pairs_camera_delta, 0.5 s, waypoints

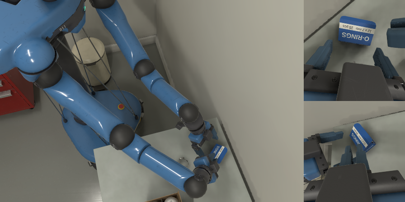R 241 230 1124, 44 -23 87, 43 90 3, 13. L 241 193 1200, 45 66 60, -58 73 -37, 94. Base. Camera 2062, -2 -47 -88

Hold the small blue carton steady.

R: position x=+1 y=+3 z=+3 rotation rx=+0.4 ry=+0.7 rz=+0.0 | L: position x=+18 y=+26 z=+24 rotation rx=-0.3 ry=+0.3 rz=+0.1 | base forward=+0 left=+0 turn_left=+0.0
